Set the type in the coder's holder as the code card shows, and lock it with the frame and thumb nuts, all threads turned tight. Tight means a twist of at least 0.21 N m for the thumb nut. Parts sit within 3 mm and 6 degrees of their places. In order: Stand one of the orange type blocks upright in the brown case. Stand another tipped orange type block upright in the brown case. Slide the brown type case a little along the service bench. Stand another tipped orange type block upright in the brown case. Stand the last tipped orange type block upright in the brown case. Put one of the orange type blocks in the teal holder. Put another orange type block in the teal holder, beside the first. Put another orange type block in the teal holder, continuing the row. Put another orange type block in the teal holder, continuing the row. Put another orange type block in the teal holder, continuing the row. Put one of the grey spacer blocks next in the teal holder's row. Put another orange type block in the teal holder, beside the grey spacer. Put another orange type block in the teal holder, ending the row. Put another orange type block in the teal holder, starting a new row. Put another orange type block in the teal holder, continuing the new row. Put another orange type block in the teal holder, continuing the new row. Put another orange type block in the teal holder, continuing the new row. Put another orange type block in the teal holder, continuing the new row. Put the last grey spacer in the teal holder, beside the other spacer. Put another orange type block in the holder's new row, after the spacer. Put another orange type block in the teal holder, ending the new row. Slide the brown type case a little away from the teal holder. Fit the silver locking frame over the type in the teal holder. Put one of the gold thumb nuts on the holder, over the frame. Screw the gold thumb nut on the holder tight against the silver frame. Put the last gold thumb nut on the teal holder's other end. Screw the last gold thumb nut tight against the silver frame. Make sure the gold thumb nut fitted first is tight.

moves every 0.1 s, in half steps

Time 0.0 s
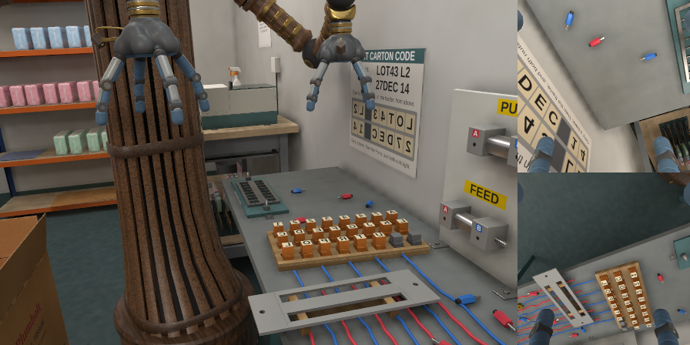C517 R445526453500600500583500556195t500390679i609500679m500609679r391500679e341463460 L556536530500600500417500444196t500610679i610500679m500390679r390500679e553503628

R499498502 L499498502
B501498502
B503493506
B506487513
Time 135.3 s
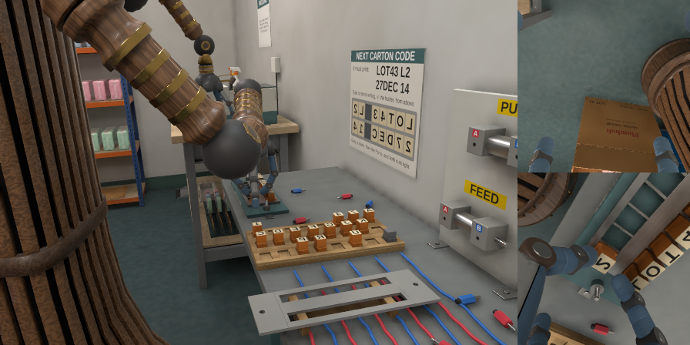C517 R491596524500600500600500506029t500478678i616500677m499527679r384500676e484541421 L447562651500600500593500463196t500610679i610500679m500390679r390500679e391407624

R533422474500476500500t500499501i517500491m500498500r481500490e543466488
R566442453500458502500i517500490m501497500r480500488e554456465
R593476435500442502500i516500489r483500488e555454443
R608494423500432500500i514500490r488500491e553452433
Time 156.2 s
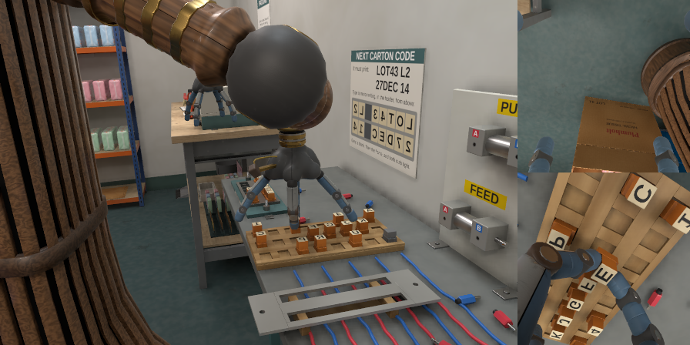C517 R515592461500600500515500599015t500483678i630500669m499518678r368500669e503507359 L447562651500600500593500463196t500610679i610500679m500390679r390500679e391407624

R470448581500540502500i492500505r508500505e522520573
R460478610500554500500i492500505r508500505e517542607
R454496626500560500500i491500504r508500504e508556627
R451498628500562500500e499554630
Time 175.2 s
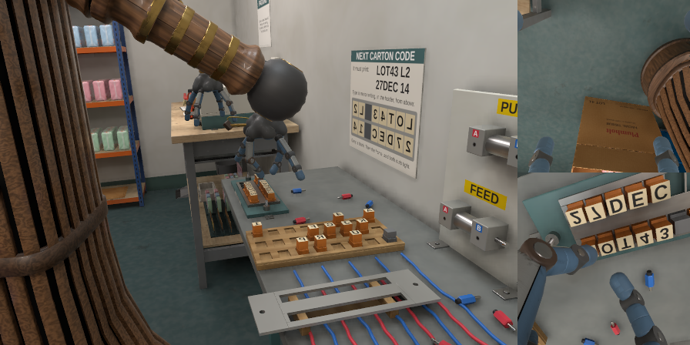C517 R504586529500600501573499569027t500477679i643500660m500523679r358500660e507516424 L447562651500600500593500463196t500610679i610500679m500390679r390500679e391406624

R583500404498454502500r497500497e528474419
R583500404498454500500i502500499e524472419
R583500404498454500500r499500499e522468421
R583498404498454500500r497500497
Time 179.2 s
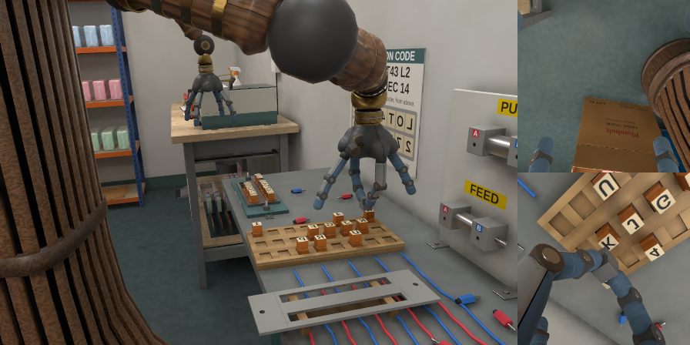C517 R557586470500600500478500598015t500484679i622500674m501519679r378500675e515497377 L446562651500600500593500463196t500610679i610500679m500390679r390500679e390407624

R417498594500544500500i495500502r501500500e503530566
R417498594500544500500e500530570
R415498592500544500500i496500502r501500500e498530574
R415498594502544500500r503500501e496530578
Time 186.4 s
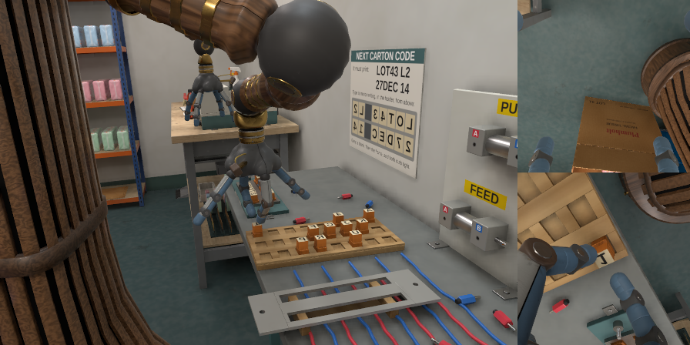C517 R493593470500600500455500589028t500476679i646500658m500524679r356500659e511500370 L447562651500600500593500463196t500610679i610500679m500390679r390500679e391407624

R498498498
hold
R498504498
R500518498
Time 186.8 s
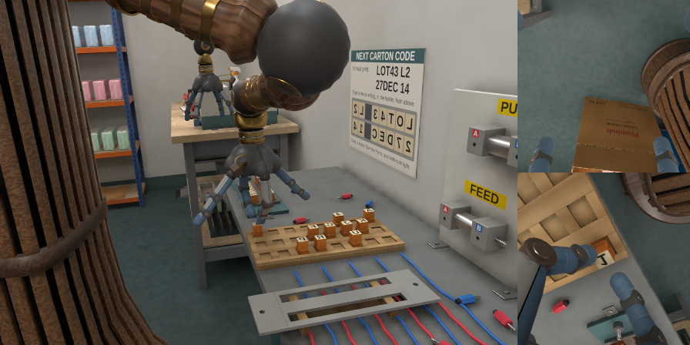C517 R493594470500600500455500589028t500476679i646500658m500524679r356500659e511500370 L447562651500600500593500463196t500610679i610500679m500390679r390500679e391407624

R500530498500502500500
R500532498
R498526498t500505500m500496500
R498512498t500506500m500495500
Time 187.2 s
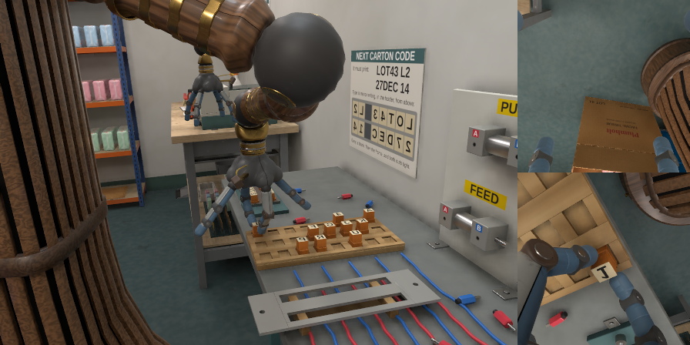C517 R493601469500600500456500590023t500479679i646500658m500522679r356500659e510503370 L447562651500600500593500463196t500610679i610500679m500390679r390500679e391407624

Rt500506500m500495500
Rt500506500m500495500
Rt500503498m500496498
R498500498t500507495i497500502m500490494r501500501
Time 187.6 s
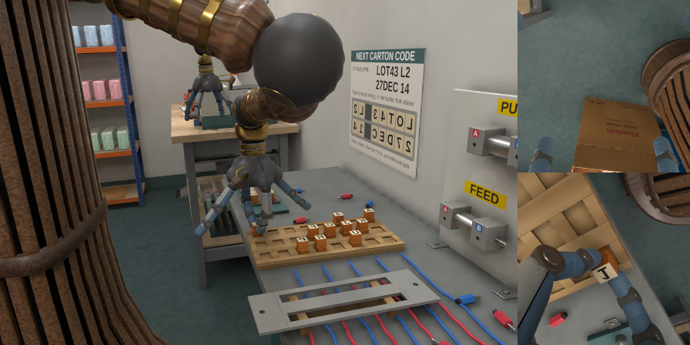C517 R493601469500600500456500590018t500482680i646500658m500520680r356500659e510503370 L447562651500600500593500463196t500610679i610500679m500390679r390500679e391407624

Rt500511493i493500506m500483490r505500504
Rt500512493i492500506m499482490r509500507
R498490498i492500506r509500507
R498472498i492500506r508500506
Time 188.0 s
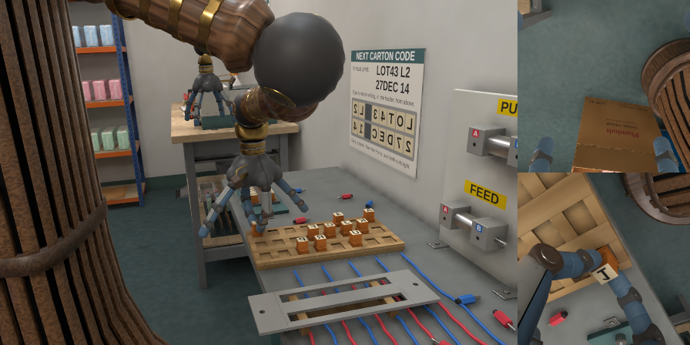C517 R493599469500600500456500590015t500483678i636500665m501518678r365500666e510503370 L447562651500600500593500463196t500610679i610500679m500390679r390500679e391407624

R498452506500504500500i492500505r508500505
R495434524500512500500i492500505r508500505e515482521
R491434550500526500500i492500505r507500505e518494547
R488460585500544500500i492500505r508500504e510528583
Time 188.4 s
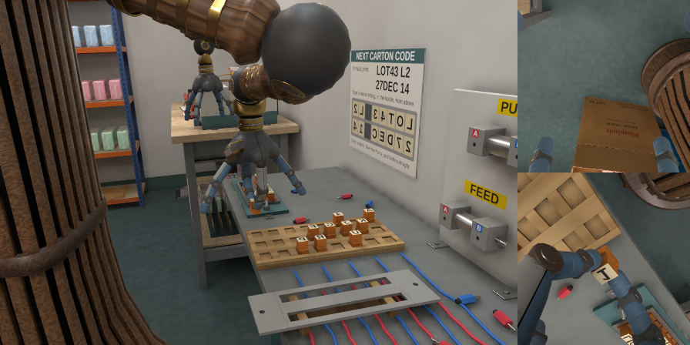C517 R492586478500600500470500595015t500483678i627500672m501518678r373500672e512500374 L447562651500600500593500463196t500610679i610500679m500390679r390500679e391407625

R484486613500556500500i491500505r504500502e500554612
R484496623500562500500i492500504r500500499e494554624
R484498623500562500500i494500503r503500501e488548624
R482498621502562498500e480542623
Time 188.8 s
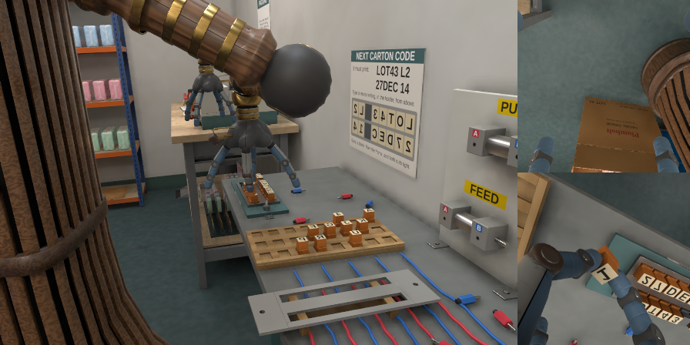C517 R489585505499600499516501599015t500483678i618500676m501518678r378500674e511511400 L447562651500600500593500463196t500610679i610500679m500390679r390500679e391407625

R482498621502562498500i497500501m497483491r506500503e476534623
R482498623502562498500r505500502e472524623
R482498623502562498500e468516623
R484498623502562496500e464508620
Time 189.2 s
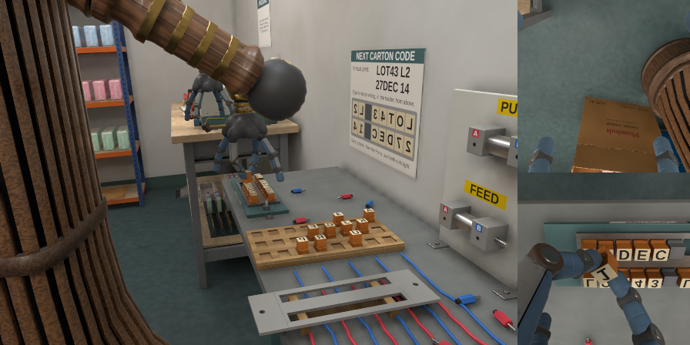C517 R486585533499600498560502580015t500483678i615500677m500518679r384500677e505516427 L447562651500600500593500463196t500610679i610500679m500390679r390500679e391406624

R484498621502562496500e460500618
R484498621504562498500e456492616
R484508611504558498500e453490606
R488530583504544496500
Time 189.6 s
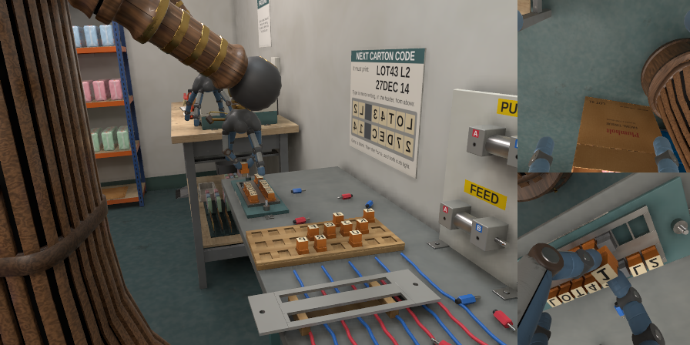C517 R483587558499600498589502545015t500483678i615500677m500518679r385500677e496515453 L447562651500600500593500463196t500610679i610500679m500390679r390500679e391406624

R491546552504526496500
R497548522504512498500
R500538502
R502520496
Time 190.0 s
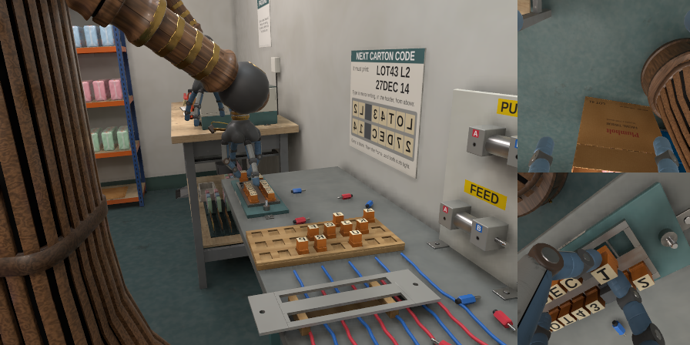C517 R482596563499600499593501538015t500483678i615500677m500518679r385500677e490517459 L447562651500600500593500463196t500610679i610500679m500390679r390500679e391406624

R502506496
hold
R498500498
hold
hold
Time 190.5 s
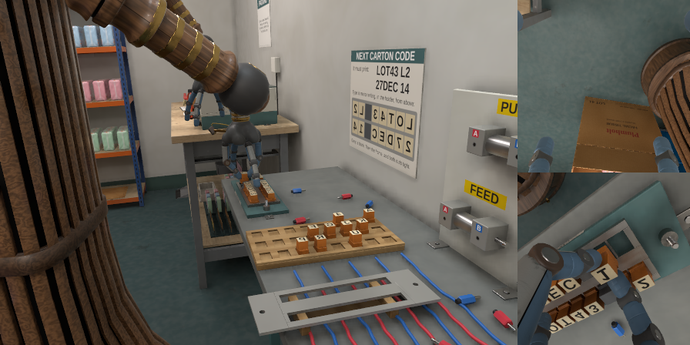C517 R482596563499600500593501538015t500483678i615500677m500518679r385500677e490518459 L447562651500600500593500463196t500610679i610500679m500390679r390500679e391406624

R498500498
R498504496
R498508494500498498500
R498508496
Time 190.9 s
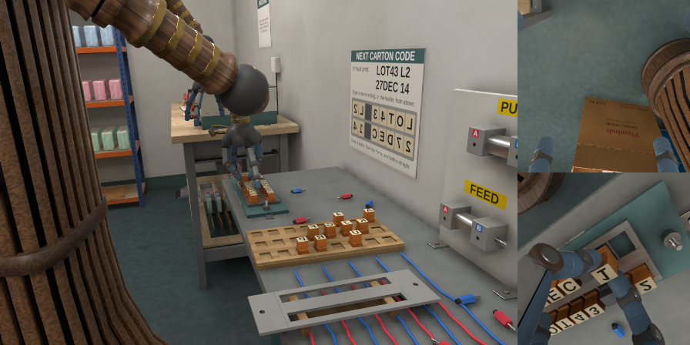C517 R482598562500600500592500539015t500483678i615500677m500518679r385500677e489518458 L447562651500600500593500463196t500610679i610500679m500390679r390500679e391406624

R498508498
R498510498m498483490
R498510498
R498508498
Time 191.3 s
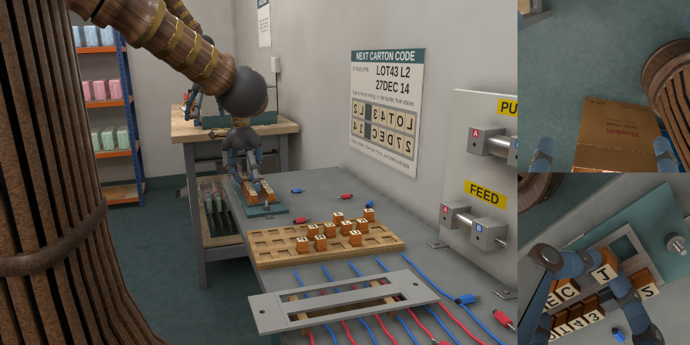C517 R482601562500600499592500539015t500483678i615500677m500518678r385500677e489519459 L447562651500600500593500463196t500610679i610500679m500390679r390500679e391406624

R498508498
hold
R498500498
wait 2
Rt500506497m499490495
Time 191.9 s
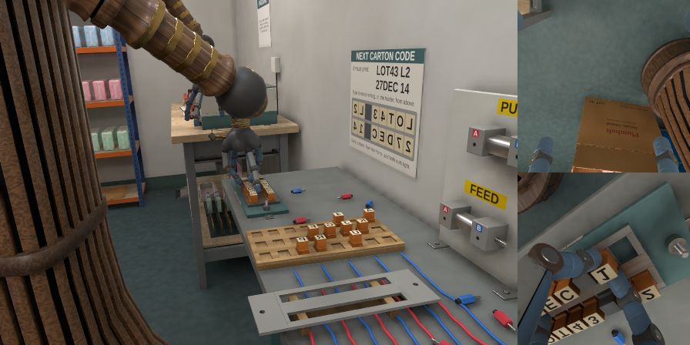C517 R482601562501600500592500539015t500483678i615500677m500518678r385500677e488520459 L447562651500600500593500463196t500610679i610500679m500390679r390500679e391406624

Rt500501500m500499500
Rt500499500m500501500
Rt500499500m500502500
Rt500498499m500502499
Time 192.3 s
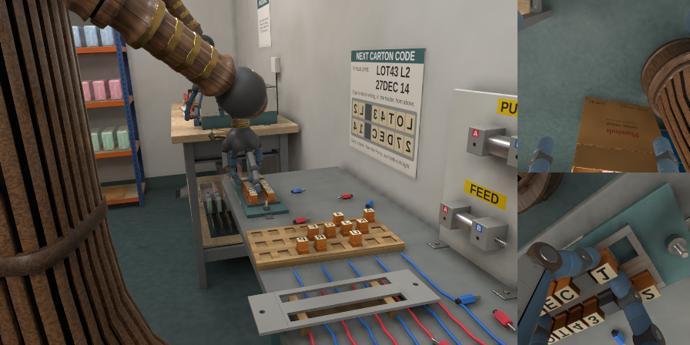C517 R482601562501600500592500539018t500481679i615500677m500519678r385500677e488520459 L447562651500600500593500463196t500610679i610500679m500390679r390500679e391406624

Rt500498500m500503500
Rt500497499m500505500
hold
Rt500499500m500506502
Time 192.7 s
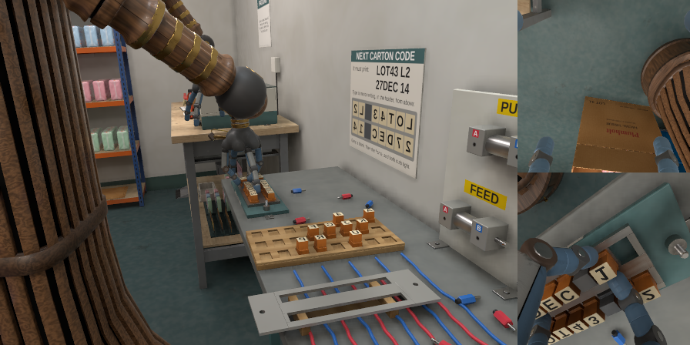C517 R482601562501600500592500539022t500478678i615500677m500519676r385500677e488520459 L447562651500600500593500463196t500610679i610500679m500390679r390500679e391406624

Rm500507502
R500490498m500507503
R500470498m500508503e512484505
R506446490500496502500e522478497
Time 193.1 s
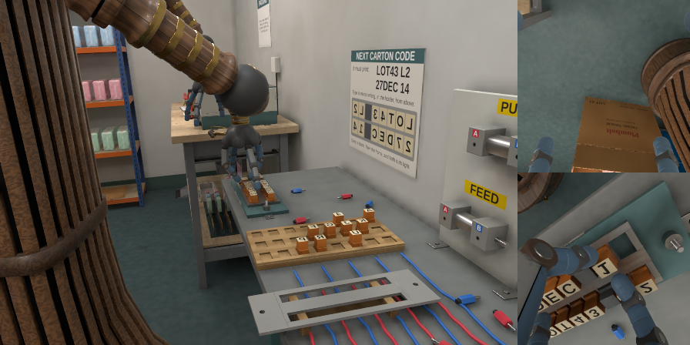C517 R483597562501600500592499539028t500478679i615500677m500526679r385500677e490519458 L447562651500600500593500463196t500610679i610500679m500390679r390500679e391406624

R517426475500486502500t500499500i514500493m500499500r486500493e533474482
R535430450500472500500i517500491m500497499r483500491e542478458
R556460419500458500500i517500490r483500490e550486430
R569490399498446502500i516500489r484500489e549492410
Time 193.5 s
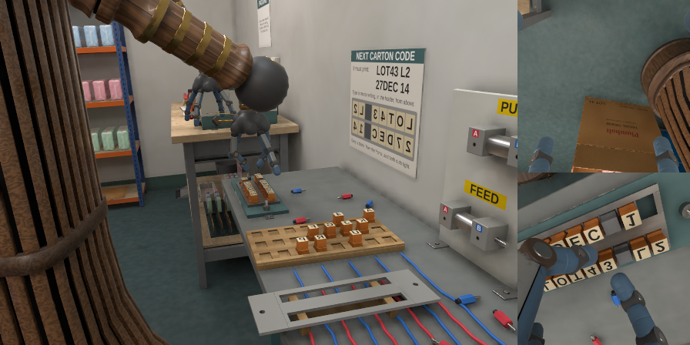C517 R492586549501600501579499561027t500477679i633500668m500524679r367500668e499515447 L447562651500600500593500463196t500610679i610500679m500390679r390500679e391406624

R578498392498442502500i513500490r487500490e545490406
R577500394498442502500i510500492r490500492e541486406
R577500394498442500500e539480408
R575500394498442500500e535476408
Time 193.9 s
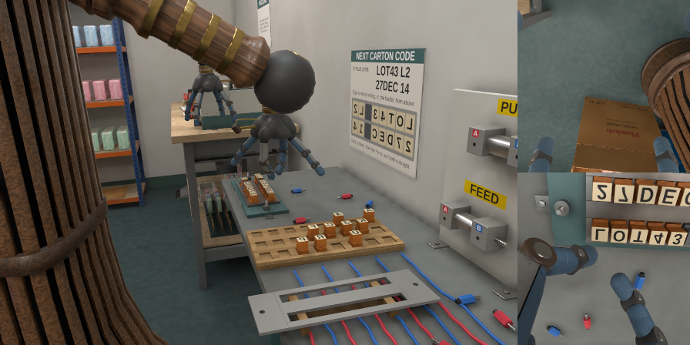C517 R510586526500600501545499589027t500477679i645500659m500524679r355500658e509513424 L447562651500600500593500463196t500610679i610500679m500390679r390500679e391407624

R575498394498442500500i502500499e529472409
R577500394498442500500r499500499e522470413
R577500394498444500500e518468415
R575498394498444500500e516466417
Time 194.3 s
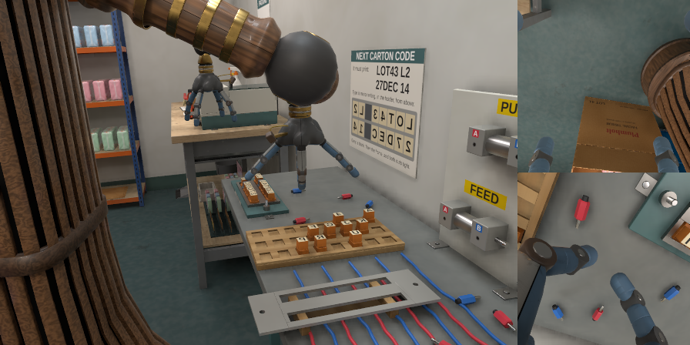C517 R527586503500600501502499600027t500477679i646500657m500524678r354500657e514507402 L447562651500600500593500463196t500610679i610500679m500390679r390500679e391406624

R575496394498442500500e512464421
R573502400498444500500e508466428
R567514405498450500500e501474438
R552524427498462500500e498486458
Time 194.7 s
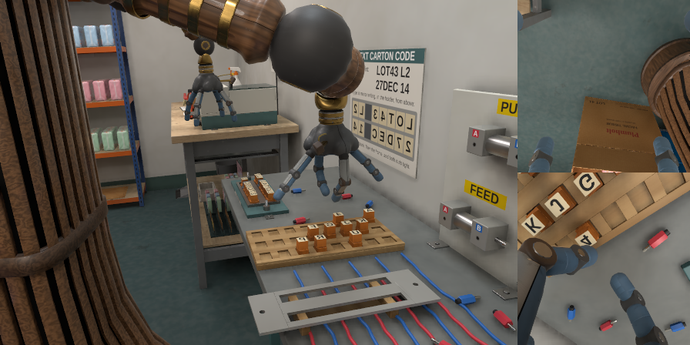C517 R543588482500600500462500592027t500477679i646500657m500524678r354500657e515500384 L447562651500600500593500463196t500610679i610500679m500390679r390500679e390407624

R526534459500478500500e497502488
R509532484
hold
R498502498
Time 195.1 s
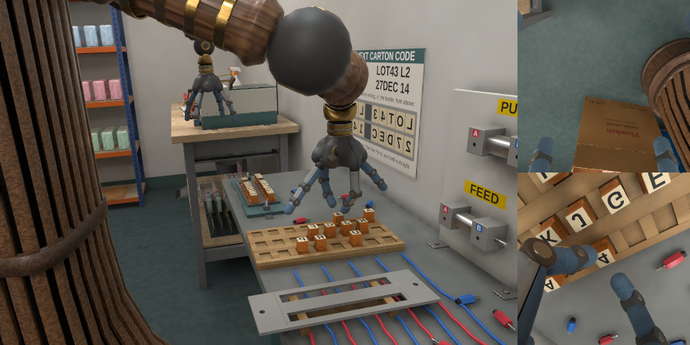C517 R545593479500600500456500590027t500477679i646500657m500524678r354500657e514501381 L447562651500600500593500463196t500610679i610500679m500390679r390500679e390407625

hold
R498498498500500500500
hold
hold
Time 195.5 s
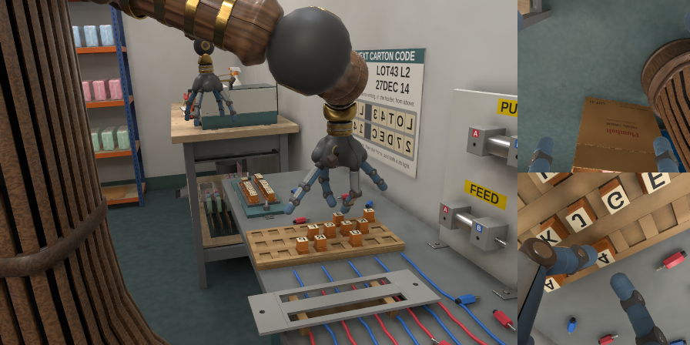C517 R545593479500600500456500590027t500477679i646500657m500524678r354500657e514500381 L447562651500600500593500463196t500610679i610500679m500390679r390500679e391407624

R498512498
R498528498
R498532498500498500500
R498528498t500502500m500498500
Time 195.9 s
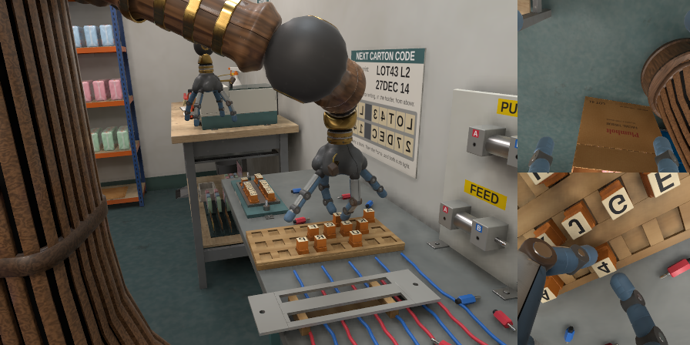C517 R545599479500600500455500589027t500477679i646500657m500524678r354500657e513503382 L447562651500600500593500463196t500610679i610500679m500390679r390500679e391407624

R498516498t500505500m500496500
R496504498500500498500
Rt500505500m500496500
R498498498t500505500m500495500
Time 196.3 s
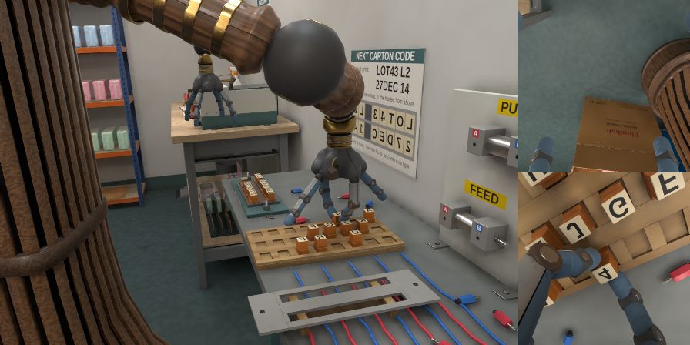C517 R545601478500600500455500589019t500482679i646500657m500521679r354500657e513504383 L447562651500600500593500463196t500610679i610500679m500390679r390500679e391407624

Rt500502498m500497498
Rt500506496i496500503m500490494r505500504
Rt500510493i493500506m500484490r508500506
R498494498t500511494i492500506m499484491r508500506
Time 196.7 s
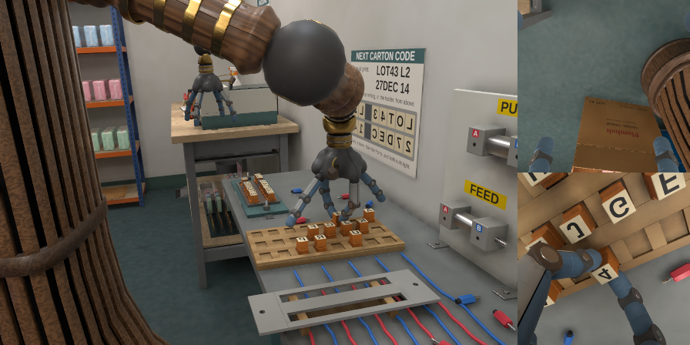C517 R545601478500600500455500589016t500483678i641500662m501519678r360500662e513504383 L447562651500600500593500463196t500610679i610500679m500390679r390500679e391407624

R498476498t500511494i492500506r508500506
R496456500500502500500i492500506r508500506
R485438515500510500500i492500505r508500505e516474509
R472430537500520500500i492500505r508500505e519472525
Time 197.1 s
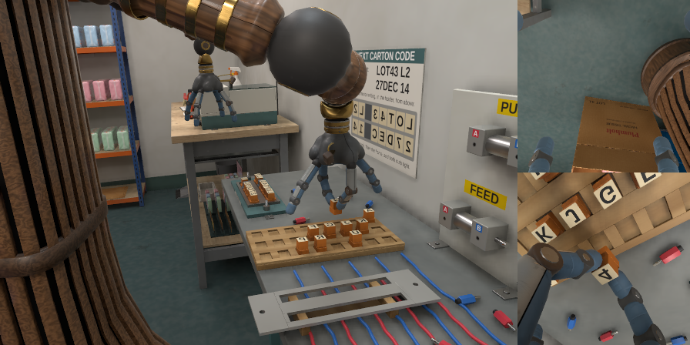C517 R543590481501600500460500592015t500484678i631500669m501519678r369500668e514501382 L447562651500600500593500463196t500610679i610500679m500390679r390500679e390407624

R451450566500534500500i492500505r508500505
R433478591500546500500i492500505r507500504
R425494602500552502500i491500505r507500504
R425498604500554500500i492500504m498485492r507500504e493530598
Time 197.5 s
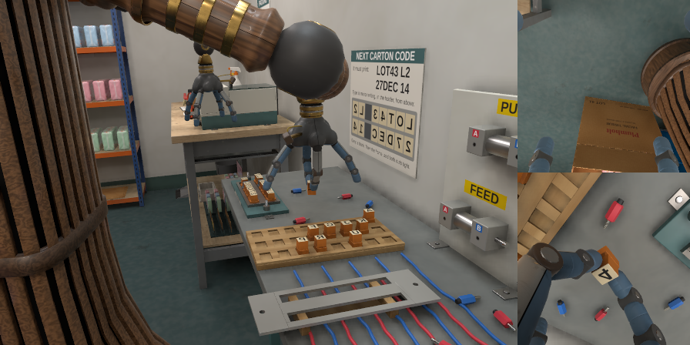C517 R529585501500600500495500600015t500484678i621500675m501519678r378500673e515504396 L447562651500600500593500463196t500610679i610500679m500390679r390500679e391407624

R425498602500554500500e489526600
R423498600500552500500i496500502r506500503e485524601
R423498600502552500500e479524603
R425496602502554498500e473522605
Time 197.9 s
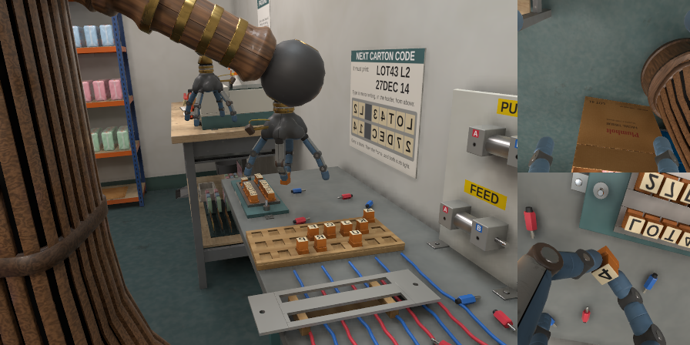C517 R513585524499600499536501593015t500484678i616500677m501519678r384500677e512509418 L447562651500600500593500463196t500610679i610500679m500390679r390500679e391407624

R423498602502554498500e469518607
R423498602502554498500e463514606
R425498602502554500500e459510606
R425496600502552500500e453504606
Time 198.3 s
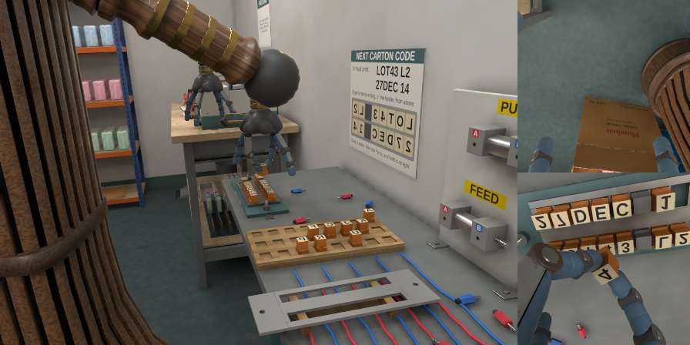C517 R496585548499600499571502571015t500484678i616500677m501519678r385500677e504512441 L447562651500600500593500463196t500610679i610500679m500390679r390500679e391406624

R425496600502552498500e449500606
R427500596502552498500e445496601
R442522577502542498500e446500581
R461542554504528498500
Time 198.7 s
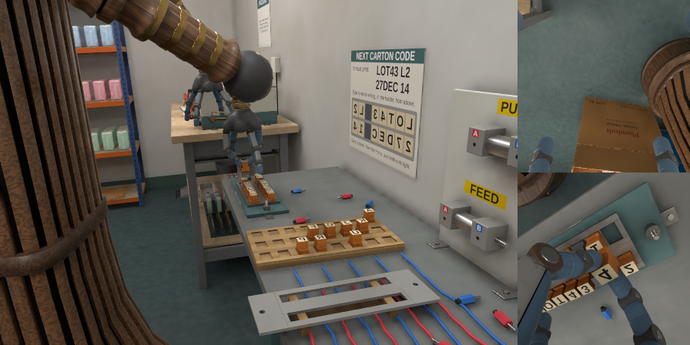C517 R482588567499600498591501542015t500484678i616500677m501519678r385500677e492512463 L446562652500600500593500463196t500610679i610500679m500390679r390500679e391406624

R481548525504514498500
R494542504
R502524496
R500508498
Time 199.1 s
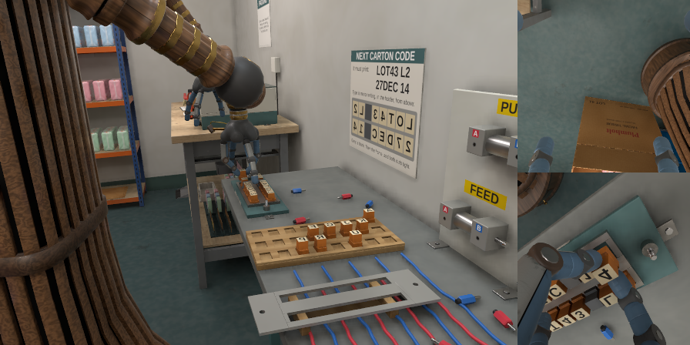C517 R481596569500600499592500538015t500484678i616500677m501519678r385500677e487515466 L447562651500600500593500463196t500610679i610500679m500390679r390500679e391406624

hold
R498500498
hold
hold
hold
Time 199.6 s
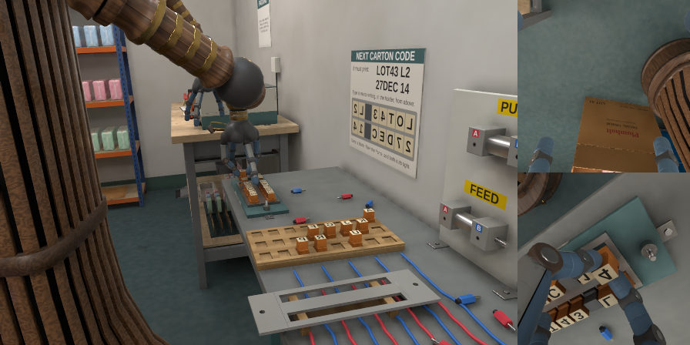C517 R481596569500600500592500539015t500484678i616500677m501519678r385500677e487515465 L446562651500600500593500463196t500610679i610500679m500390679r390500679e391406624

R498502496496502500500
R498508496492504498500
R496508498492504498500
R498508498494502498500
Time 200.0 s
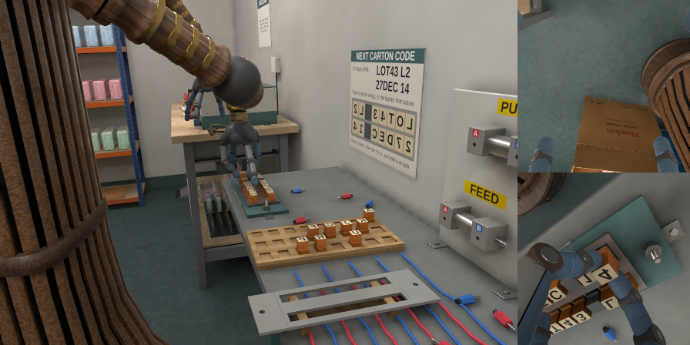C517 R481598569501600495593501536015t500484678i616500677m501519678r385500677e485514468 L447562651500600500593500463196t500610679i610500679m500390679r390500679e391406624

R498508498496500498500
R498508498494500498500
R498508498492500498500
R498510498492500498500m497485492
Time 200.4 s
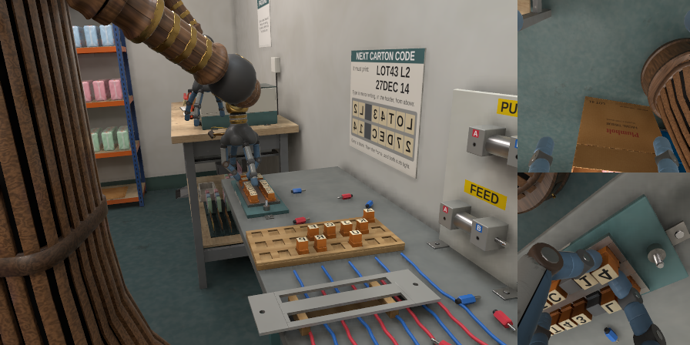C517 R481600569502599490593502536015t500484678i616500677m501519678r385500677e483513472 L447562651500600500593500463196t500610679i610500679m500390679r390500679e391406624

R498508498494500498500
R498504496496500500500
R498502496
hold
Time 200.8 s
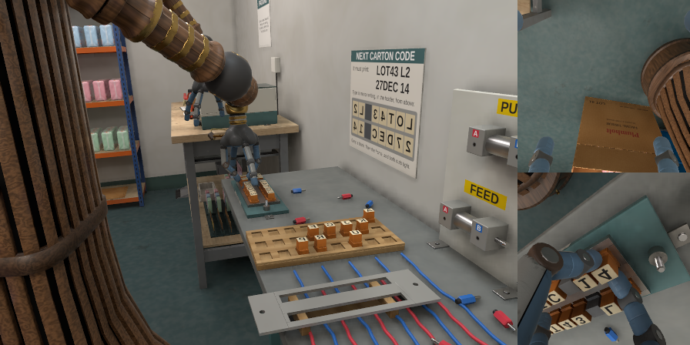C517 R481601569503599487593502536015t500484678i616500677m501518678r385500677e481512475 L446562651500600500593500463196t500610679i610500679m500390679r390500679e391406624

hold
R498498498500500500500
hold
hold
hold
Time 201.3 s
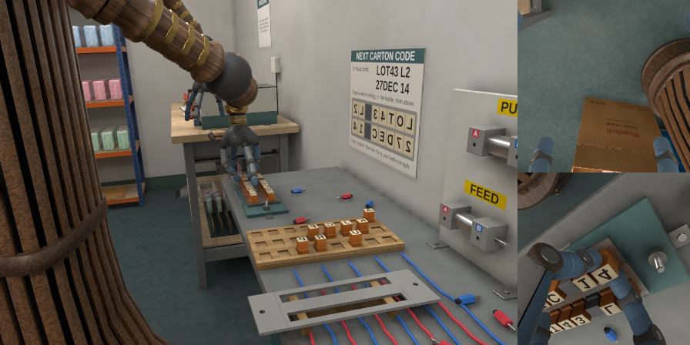C517 R481601569503599487593502536015t500484678i616500677m501518678r385500677e481512475 L447562651500600500593500463196t500610679i610500679m500390679r390500679e391406624

Rt500507496m498490495
Rt500502499m499498499
Rt500499500m500501500
Rt500499500m500501500
Rt500498500m500502500
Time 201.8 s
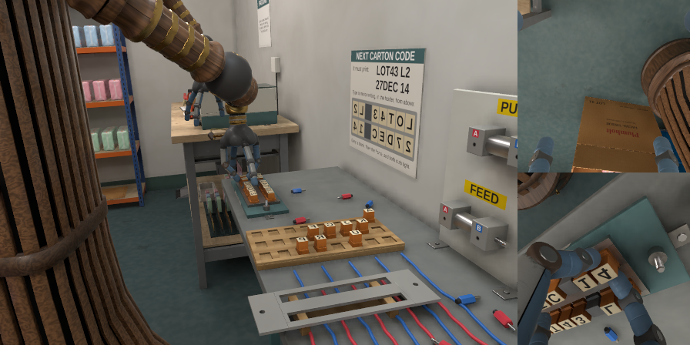C517 R481601569503599487593502536018t500482679i616500677m501519678r385500677e481512475 L447562651500600500593500463196t500610679i610500679m500390679r390500679e391406624

Rm500503500
Rt500499499
hold
R498494496m500504501
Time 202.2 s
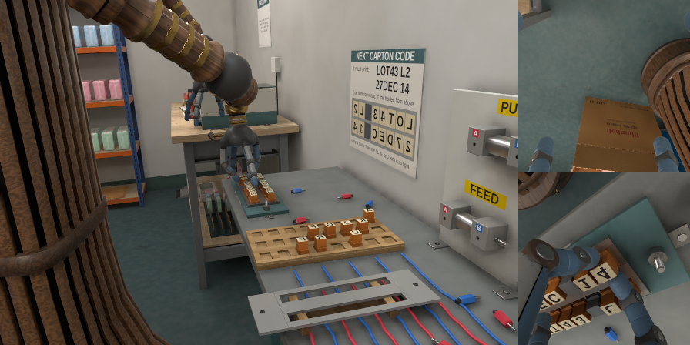C517 R481601569503599487593502536020t500480678i616500677m501520677r385500677e481512475 L447562651500600500593500463196t500610679i610500679m500390679r390500679e391406624

R498476496
R499458486
R498442458500502500500t500498501i514500493m500500501r486500493
R496442428502504502500t500497501i519500489r483500491
